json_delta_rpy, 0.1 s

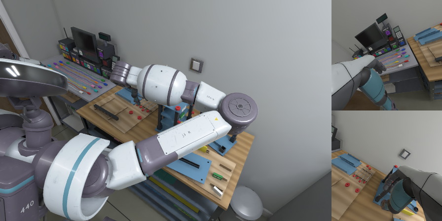R 547 -170 305, 5 0 -100, 93 -37 5, 32, tips 21 32 153, 34 84 155, 9 85 155. L 599 550 243, -1 0 -100, -100 0 1, 119, tips 21 14 152, 30 -130 154, 6 -130 154. Base. Camera -126 -452 890, 72 16 -67, 26 -96 5

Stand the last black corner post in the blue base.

{"right": {"position": {"x": 1.0, "y": 23.2, "z": -4.6}, "rotation": {"roll": -1.7, "pitch": 1.2, "yaw": 0.5}}}
